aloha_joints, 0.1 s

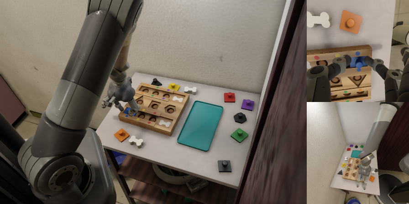R joints -21 43 40 123 -58 33 -38, 292 388 87, -5 8 -100, -59 80 9, 29, tips 0 -28 175, 30 105 171, 0 25 178, -30 105 171. Torso joints 883. Base. Camera 234 -392 914, 16 67 -72, 93 -36 -12
[-0.375, 0.758, 0.695, 2.139, -1.008, 0.577, -0.655, 0.19, 0.000, -0.028, 0.175, 0.030, 0.105, 0.171, 0.000, 0.025, 0.178, -0.030, 0.105, 0.171, 0.883, 0.000, 0.000, 0.000]

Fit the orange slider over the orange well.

[-0.398, 0.672, 0.651, 2.281, -1.000, 0.448, -0.448, 0.22, 0.000, -0.029, 0.175, 0.030, 0.121, 0.160, 0.000, 0.026, 0.178, -0.030, 0.121, 0.160, 0.883, 0.000, 0.000, 0.000]
